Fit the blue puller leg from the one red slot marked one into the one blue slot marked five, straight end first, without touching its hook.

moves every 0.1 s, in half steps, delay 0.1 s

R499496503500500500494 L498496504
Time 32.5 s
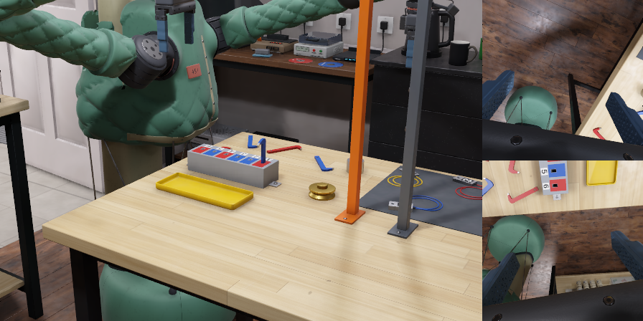C520 R464572642500600500459500409110e342551651 L617591690500600500459500409110e592555813

R501498502497502499500
R504500500495506499494
R514504496492512498500 L499498503
R525510492486518496493
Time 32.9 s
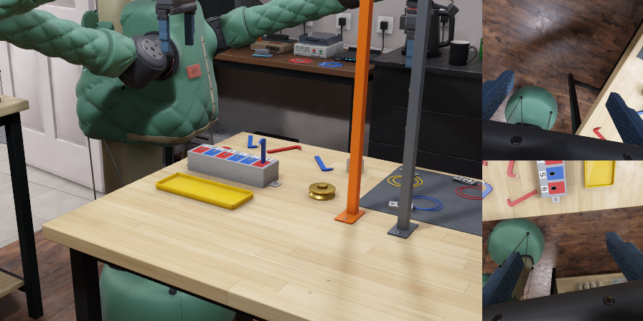C520 R465573641500600498456498410098e342550651 L617591690500600500459500409110e592555813

R535516489483524494500
R540520488480526493495e527468495
R541524487479528492500
R544526488477530493493
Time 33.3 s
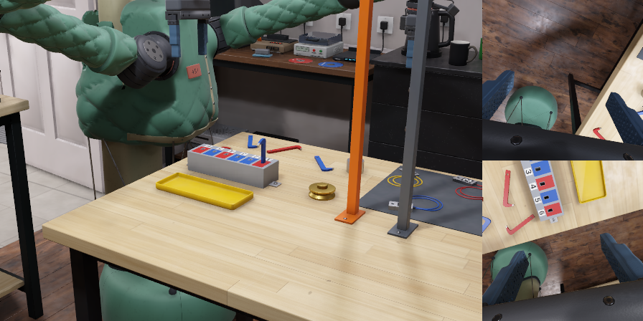C520 R473577638502599484441489420086e346545651 L617591690500600500459500409110e592555813

R544528488477530493500
R546530487479528492495
R547534489479528492500
R547536489477530493493e568446493
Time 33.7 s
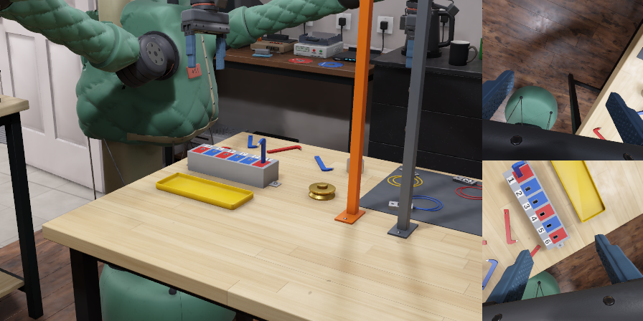C520 R483584635502595468424481438074e354536650 L617591690500600500459500409110e592555813

R547536489477530493500e576442495
R547536489477528493495
R544538488480528493500
R544540488480528493493
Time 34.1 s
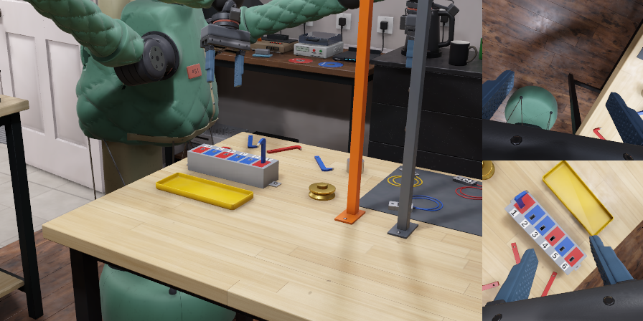C520 R493593631497588453412476460062e368524650 L618591690500600500459500409110e592555813

R542538489479528492500
R541538490477528493495
R540538488477528493500
R538538489480528493494e610498470
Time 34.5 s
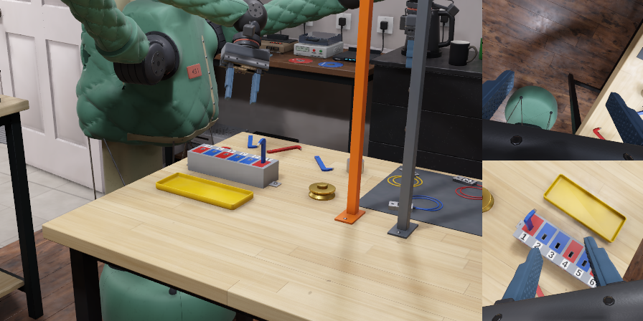C520 R503603628489580440404476485050e388513650 L617591690500600500459500409110e592555813

R536536490480528493500e605516461
R532538488477528493493e609514468
R531536489477530493500e610510477 L497496502
R529534490479530492495e607518477
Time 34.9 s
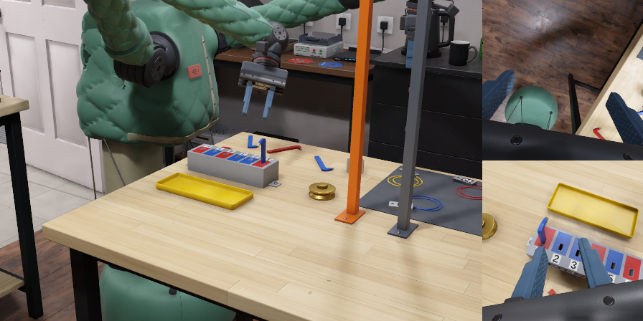C520 R511613625477569431403481513037e414513644 L617591690500600500459500409110e592555813

R524532490480528493500e602520480
R522532490478528494500e600526481
R519530489478528494500e589540473
R515530486478528494500e583542475
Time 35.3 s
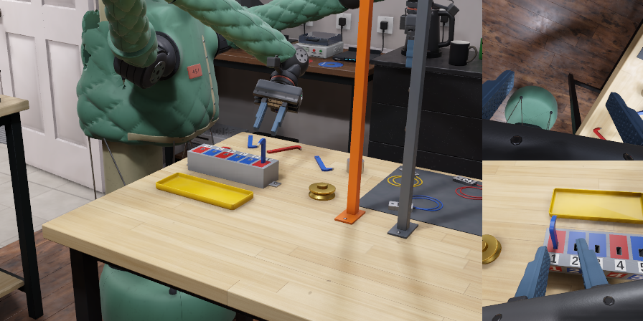C520 R516619623466560427406488533032e428516642 L617591690500600500459500409110e592555813

R508530482480528493500
R499530479480526493500
R491528473484520496500
R480526466
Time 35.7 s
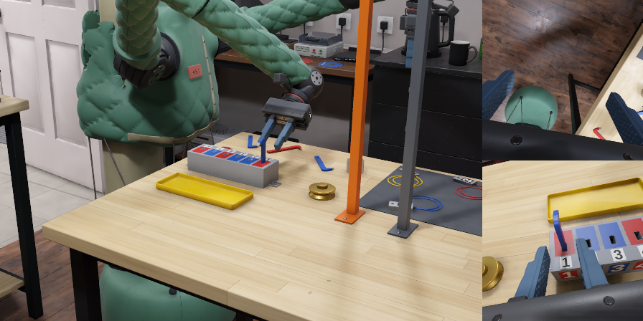C520 R518627618454551427415498552032e441522639 L617591690500600500459500409110e592555813

R475522466
R480512477
R488504488
hold
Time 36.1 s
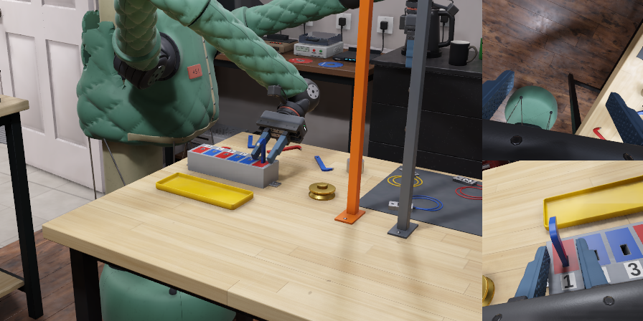C520 R513631611453550427416500554032e440525636 L617591690500600500459500409110e592555814

R499498503
hold
hold
hold
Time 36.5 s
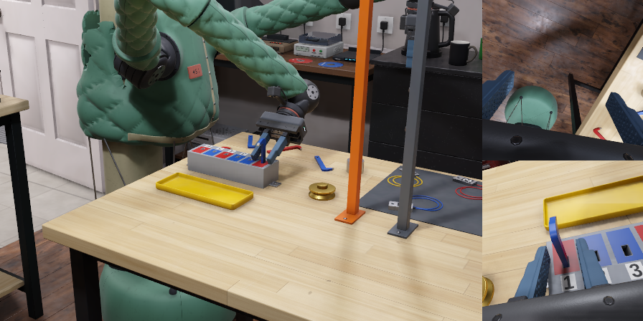C520 R513632611453550427416499554032e440525636 L618591690500600500459500409110e592555814

hold
R498492504
hold
R498494504
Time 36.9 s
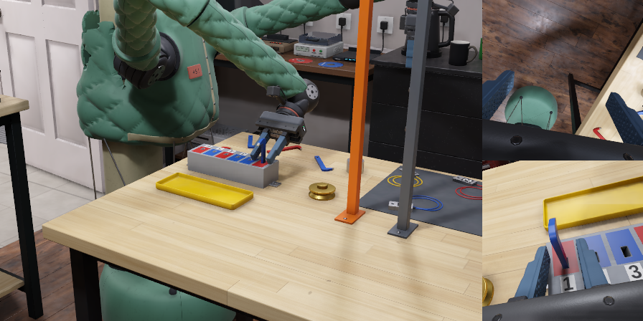C520 R513631611453550427416500554032e440525636 L617591690500600500459500409110e592555813

hold
hold
R499496503500500500486
hold
hold
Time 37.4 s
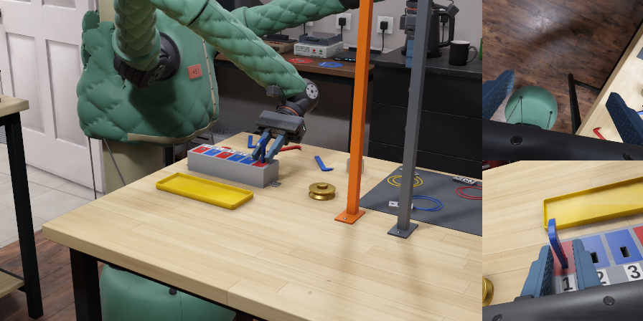C520 R513631611453550427416499554018e440525636 L617591690500600500459500409110e592555813

hold
R501496502499500498482
hold
hold
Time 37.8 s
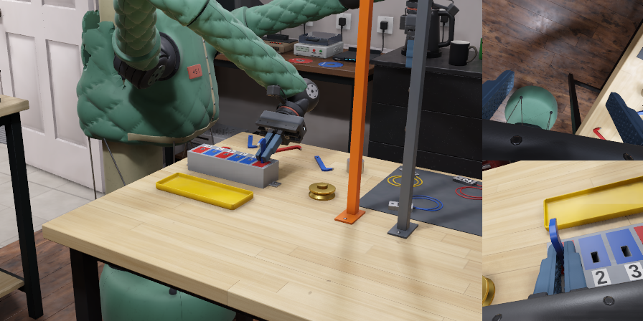C520 R514631611453550427416500554006e440525636 L617591690500600500459500409110e592555813

R497496502
R497494502
R499486503
R499474503
R499458503
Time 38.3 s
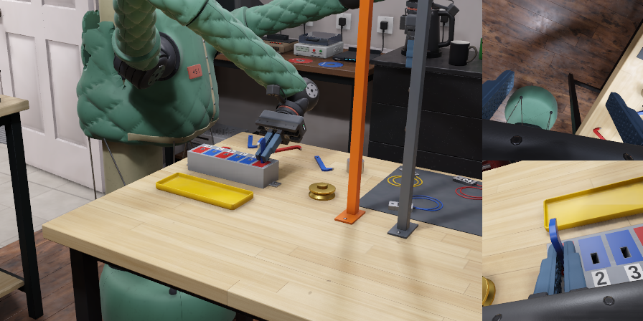C520 R513630611453550427416500554005e439524637 L617591690500600500459500409110e592555813

R498444504e494492506
R498440504
R497444502
R487456510
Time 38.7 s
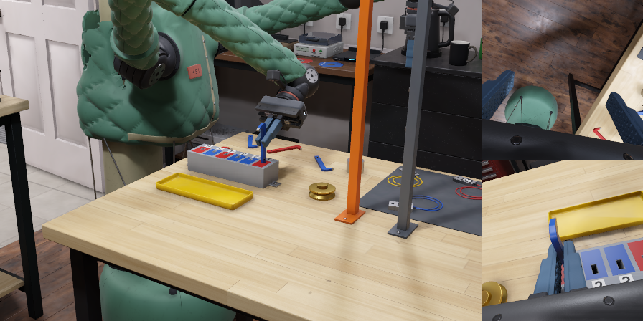C520 R513620611453550427416500554005e434521638 L617591690500600500459500409110e592555814

R473468521
R447480536
R424488549
R413496558e449508495
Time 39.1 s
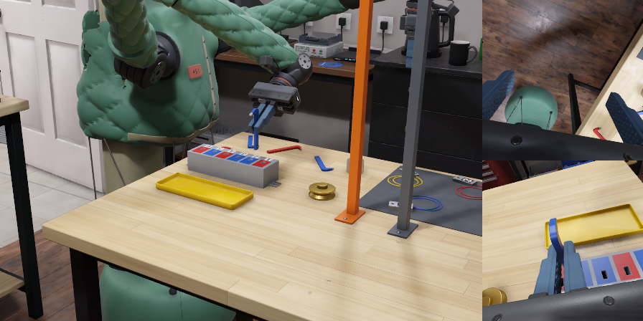C520 R507614615453550427416500554005e426518640 L618591690500600500459500409110e592555813

R411502562e456496505
R422512553e484472524
R439516543e499476522
R460520531
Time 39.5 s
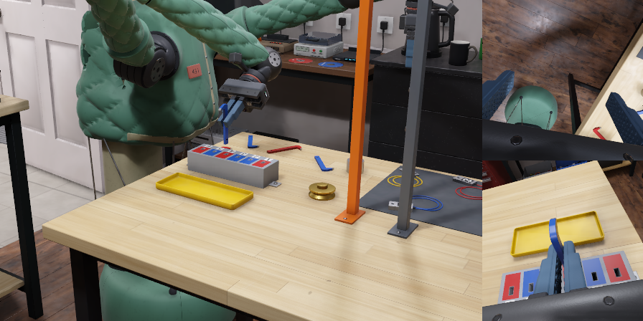C520 R489615626454550427416501554005e414514643 L617591690500600500459500409110e592555814

R480520514
R493514504
hold
hold
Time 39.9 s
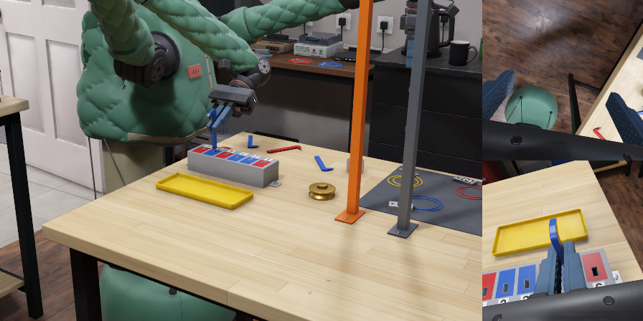C520 R484620630453550427416500554005e413514644 L617591690500600500459500409110e592555813

R498494504
hold
R499498503
R499500503 L498498501
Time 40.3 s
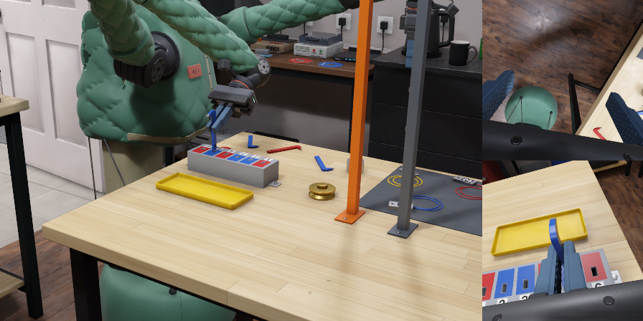C520 R484620630453550427416500554005e413514644 L617591690500600500459500409110e592555813

R499504503
R499506503
R499508503
R499508503
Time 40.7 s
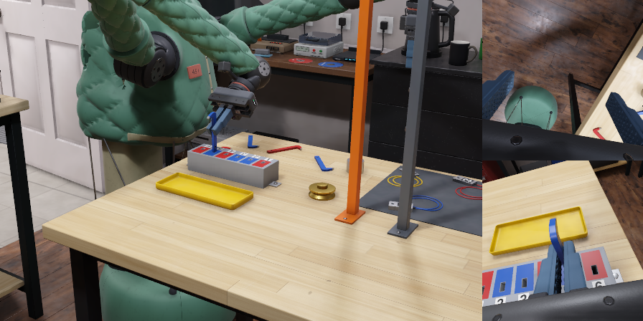C520 R484622630453550427416500554005e414515643 L617591690500600500459500409110e592555813

R498508501
R498508501
R498508504
R498506504
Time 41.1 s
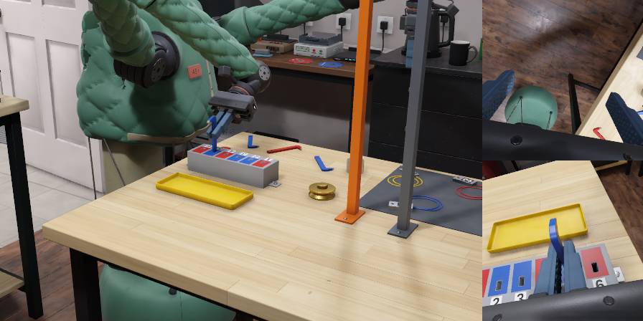C520 R484624630453550427416500554005e415516642 L617591690500600500459500409110e592555813

R499506503
R499508503
R499508503
R499508503
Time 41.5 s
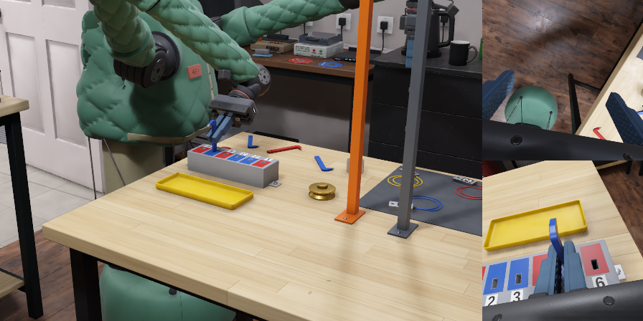C520 R484626630453550427416500554005e417517641 L617591690500600500459500409110e592555813

R498508504
R498506504
R499506503
R499508503
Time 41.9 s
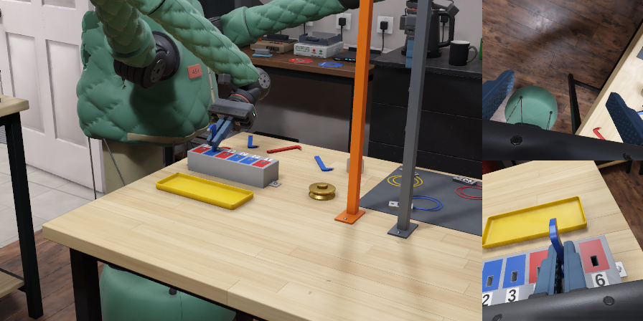C520 R484629630453550427416500554005e418518640 L617591690500600500459500409110e592555813

R498508501
R498506501
hold
hold
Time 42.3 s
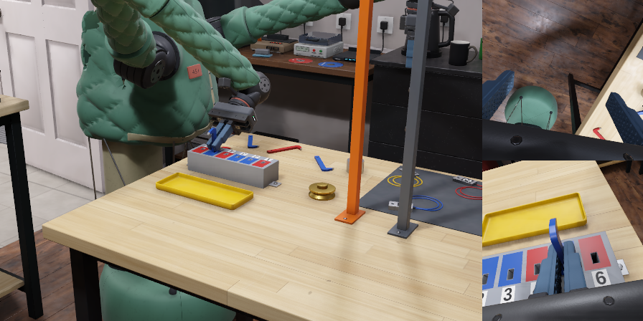C520 R484631630453550427416500554005e420519639 L617591690500600500459500409110e592555813

R499498503500502500530
hold
R499498503500500500500
hold
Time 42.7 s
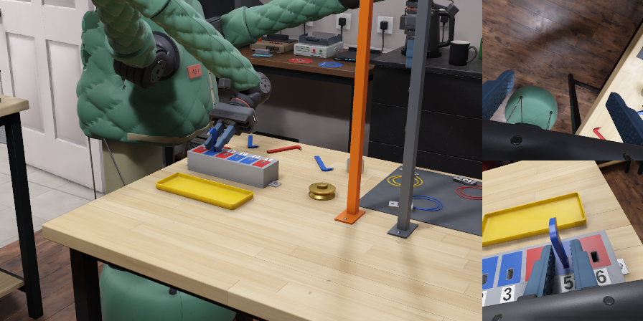C520 R484631630452550428416500555031e421519639 L617591690500600500459500409110e592555813

R499494505
R503488510
R509480520
R518472534
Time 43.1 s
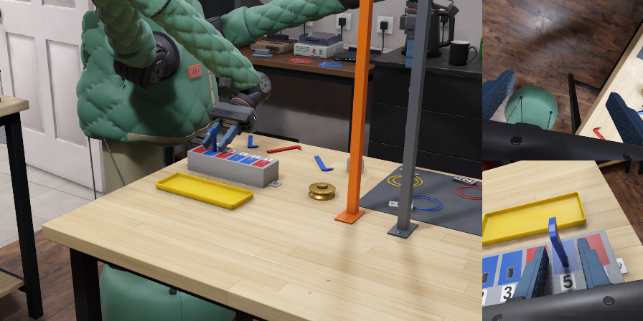C520 R484631631453550427416500555035e421519640 L617591690500600500459500409110e592555813

R526462545
R527448547
R524440541
R517438532 L498496504
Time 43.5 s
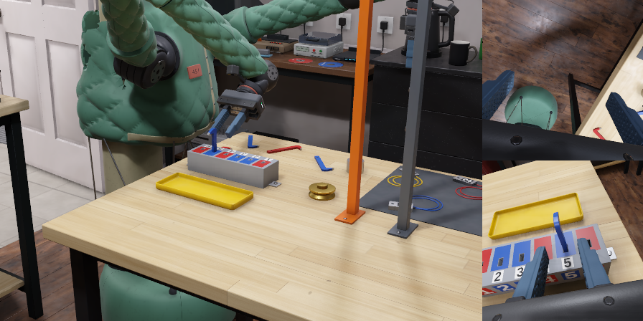C520 R490623639453550427416500555035e425514644 L617591690500600500459500409110e592555813

R511444523
R506462515
R505476509
hold
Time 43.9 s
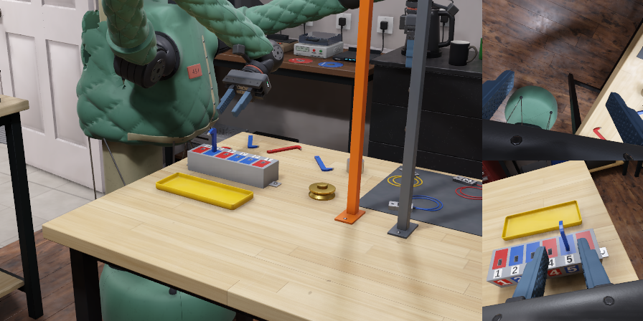C520 R493612644453550427416500554035e424508649 L617591690500600500459500409110e592555813

R499494503
hold
hold
hold
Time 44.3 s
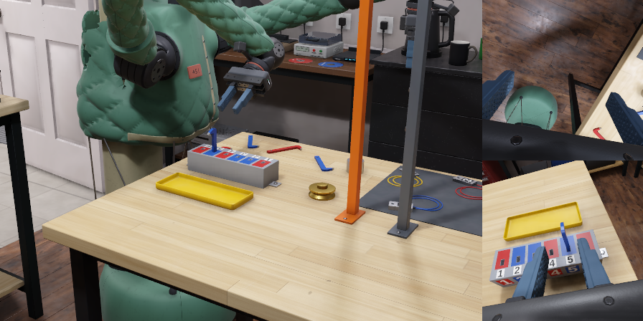C520 R493611644453550427416500555035e423508649 L617591690500600500459500409110e592555813

hold
hold
hold
hold
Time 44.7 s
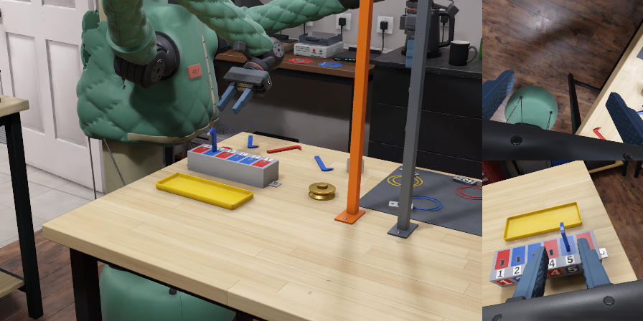C520 R493611644453550427416500555035e423508649 L617591690500600500459500409110e592555813

hold
hold
hold
hold
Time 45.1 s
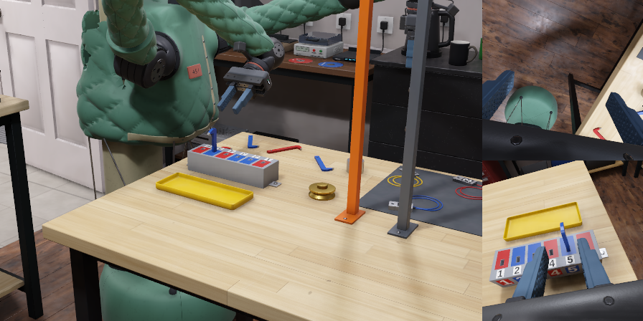C520 R493611644453550427416500555035e423508649 L617591690500600500459500409110e592555813

done
